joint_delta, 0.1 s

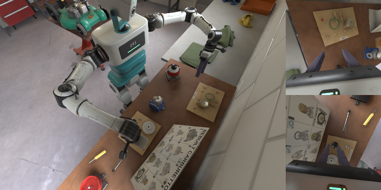R joints 115 46 -121 73 -70 84 -84, 545 -361 142, 0 0 -100, -96 -27 0, 32. L joints 82 67 -78 97 101 -75 33, 502 296 107, 17 -36 -92, 6 -92 38, 77. Torso joints 395. Base. Camera 694 -388 864, -41 30 -86, 69 72 -7

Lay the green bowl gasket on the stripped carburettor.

R501501500503500500501500 L500501500501499501501500 B500500435
